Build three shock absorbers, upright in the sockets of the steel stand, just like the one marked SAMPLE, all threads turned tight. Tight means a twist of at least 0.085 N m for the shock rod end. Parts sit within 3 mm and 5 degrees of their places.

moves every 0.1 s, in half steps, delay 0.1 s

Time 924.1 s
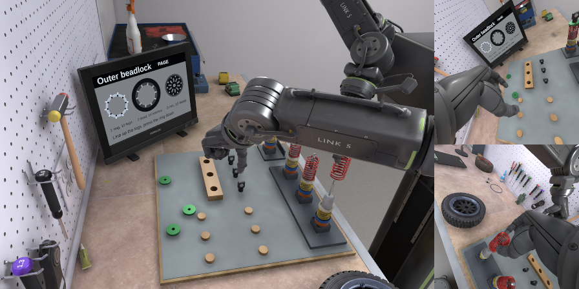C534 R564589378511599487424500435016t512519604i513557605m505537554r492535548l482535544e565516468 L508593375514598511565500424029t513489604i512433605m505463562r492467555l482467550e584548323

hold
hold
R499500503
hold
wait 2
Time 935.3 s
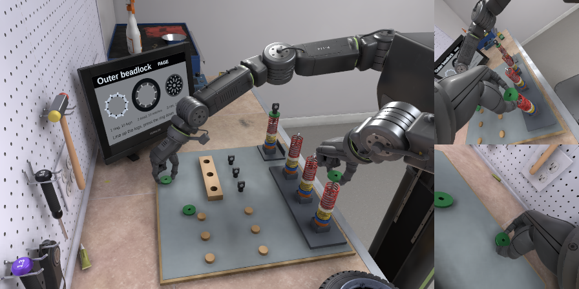C534 R467642418502600491414497449016t512519604i513557605m505537553r492535547l482535543e546577473 L563602377507600505535503406016t513481604i513443605m505462553r491464547l482465543e617551299

L503514501
L503514501
L503514503
L503514503
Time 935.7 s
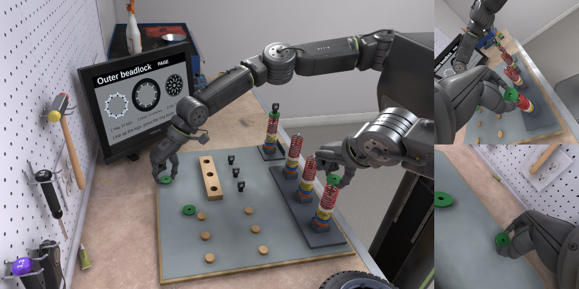C534 R467642418502600491414497449016t512519604i513557605m505537553r492535547l482535543e546577473 L563605377507600505535503406016t513481604i513443605m505462553r491464547l482465543e617551299

L502514504
L501514502
L503510501
L503506501
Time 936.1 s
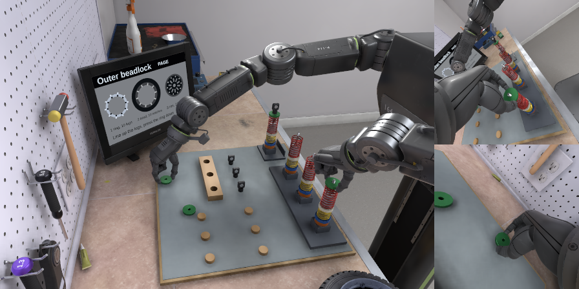C534 R467642418502600491414497449016t512519604i513557605m505537553r492535547l482535543e546577473 L563607377507600505535503406016t513481604i513443605m505462553r491464547l482465543e616552299

hold
hold
R517482500500498500500 Lt500490498i501510498
R535466495500496500500e496452532 Lt500497499i500503499
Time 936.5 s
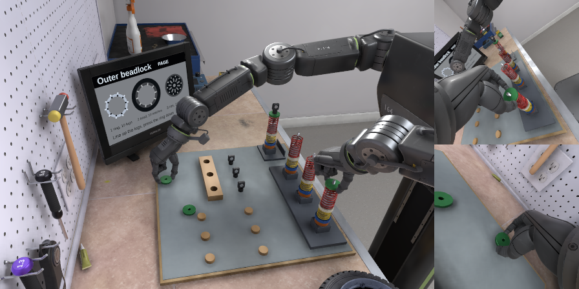C534 R467642418502600491414497449016t512519604i513557605m505537553r492535547l482535543e546577473 L563607377507600505535502406016t513481604i513443605m505462553r491464547l482465543e616552299

R566446488500490500500e495424556 L503500503500498500500t500501500i500499500
R595438485500484500500e500406565 L501496502500496500500t500501500i500499500
R620434482499478498500 L493480499500486500500t500502500i500498500
R632432481499472498500 L483462496499472498500t500502500i500498500
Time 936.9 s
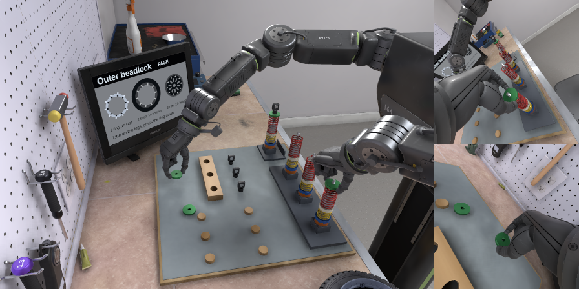C534 R482632415502600491419497441016t512519604i513557605m505537553r492535547l482535543e546563483 L562606377507600506539502408020t513483604i512440605m505462553r491464547l482465543e616552299

R636432479501466497500 L468448491502442495500t500506500i500494500m500500501r500501501l500500501e514468503
R637432477501462497500 L454444488503414490500i500493500m500501505r500501504l501502502
R637434477501460497500e522442545 L444444484504392490500i500494500m500502506r500501503l500501504
R637434477499460498500 L439446484507388491500m500501506r500501506l500501503
